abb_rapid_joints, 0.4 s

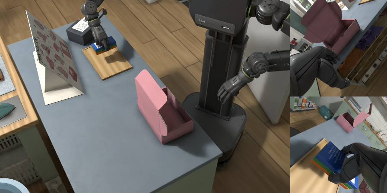R joints 56 102 -79 94 136 -59 -87, 343 -495 956, 0 -1 -100, 50 87 -1, 47, tips 13 9 105, 20 69 105, 5 69 105, -8 34 50, -17 34 45. L joints 64 76 -75 136 68 -52 18, 399 190 983, 0 0 -100, -71 71 0, 55, tips 13 -5 105, 18 -73 105, 3 -73 105, -11 -74 102, -23 -75 92. Torso joints 757. Base. Camera 1390 418 2089, -56 -36 -75, -50 86 -5
T_ROB_R: MoveAbsJ [56.0,102.3,-78.7,94.4,135.9,-59.4,-87.3], vmax, fine, tool0;
T_ROB_R: g_MoveTo 46.8;
T_ROB_R: Set_thumb [12.7,9.3,104.6];
T_ROB_R: Set_index [20.1,68.8,105.5];
T_ROB_R: Set_middle [4.9,68.6,105.5];
T_ROB_R: Set_ring [-8.0,33.5,49.6];
T_ROB_R: Set_little [-17.4,33.6,45.3];
T_ROB_L: MoveAbsJ [64.0,76.2,-74.8,135.7,67.9,-51.6,17.9], vmax, fine, tool0;
T_ROB_L: g_MoveTo 55.2;
T_ROB_L: Set_thumb [12.6,-5.5,104.5];
T_ROB_L: Set_index [18.0,-73.4,105.1];
T_ROB_L: Set_middle [2.9,-73.2,105.1];
T_ROB_L: Set_ring [-10.5,-74.0,102.1];
T_ROB_L: Set_little [-23.0,-75.0,91.7];
Set_torso [756.8];
Set_base [0.0,0.0,0.0];

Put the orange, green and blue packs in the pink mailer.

T_ROB_R: MoveAbsJ [56.1,102.5,-78.5,94.4,135.9,-59.9,-87.1], vmax, fine, tool0;
T_ROB_R: g_MoveTo 32.3;
T_ROB_R: Set_thumb [13.4,27.6,102.5];
T_ROB_R: Set_index [19.1,59.9,104.5];
T_ROB_R: Set_middle [5.3,59.5,103.5];
T_ROB_R: Set_ring [-8.2,33.4,48.5];
T_ROB_R: Set_little [-17.3,33.1,44.3];
T_ROB_L: MoveAbsJ [64.0,76.3,-74.8,135.7,67.8,-51.5,17.9], vmax, fine, tool0;
T_ROB_L: g_MoveTo 55.1;
T_ROB_L: Set_thumb [12.5,-5.5,104.5];
T_ROB_L: Set_index [18.0,-73.6,105.1];
T_ROB_L: Set_middle [2.9,-73.0,105.0];
T_ROB_L: Set_ring [-10.2,-74.5,101.7];
T_ROB_L: Set_little [-23.6,-75.6,91.3];
Set_base [0.0,0.3,0.0];
